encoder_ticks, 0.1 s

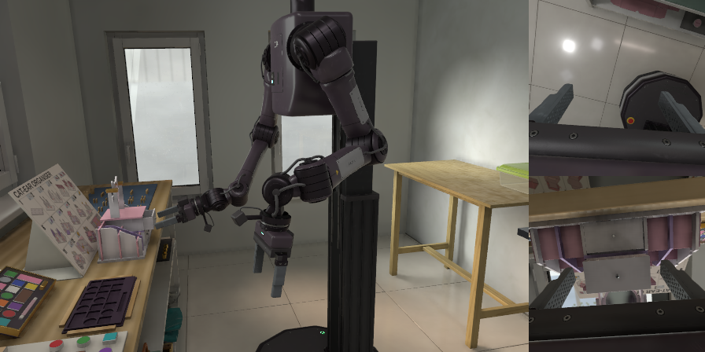R joints 6 24 -64 71 51 -7 -139, 521 -152 820, 96 2 -26, -1 100 0, 110. L joints -31 -8 42 116 -61 -68 30, 245 370 832, 17 3 -99, 17 -99 0, 110. Torso joints 851. Base. Camera 379 1151 1251, -17 -96 -22, -98 18 -3
2118,2325,1319,2857,2623,1964,472,110,1699,1953,2530,3368,1357,1279,2393,110,851,0,0,2048

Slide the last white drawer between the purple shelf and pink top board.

2118,2324,1320,2856,2623,1967,475,72,1699,1953,2531,3368,1357,1279,2393,110,851,0,0,2048
